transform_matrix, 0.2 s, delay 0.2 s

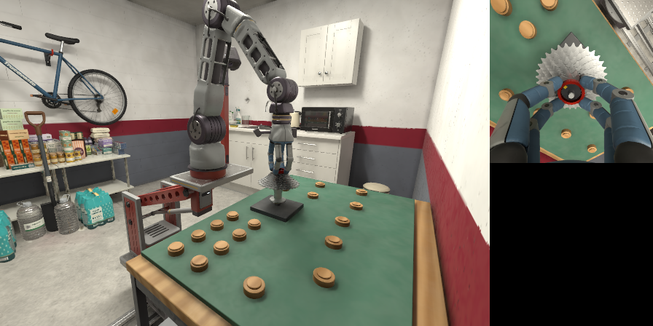R 653 -14 162, 1 0 -100, -72 69 0, 24, tips 19 -20 146, 18 20 147, -18 19 146, -18 -19 147. Camera 994 -657 359, -59 77 -24, 80 61 1
matrix: -0.693 -0.721 0.006 0.653 -0.721 0.693 0.001 -0.014 -0.005 -0.004 -1.000 0.162; gripper: 0.024; thumb: 0.019 -0.020 0.146; index: 0.018 0.020 0.147; middle: -0.018 0.019 0.146; ring: -0.018 -0.019 0.147

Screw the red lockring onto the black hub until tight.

matrix: -0.868 -0.497 0.006 0.653 -0.497 0.868 0.002 -0.014 -0.006 -0.001 -1.000 0.162; gripper: 0.006; thumb: 0.019 -0.014 0.145; index: 0.018 0.012 0.144; middle: -0.018 0.010 0.143; ring: -0.018 -0.010 0.144
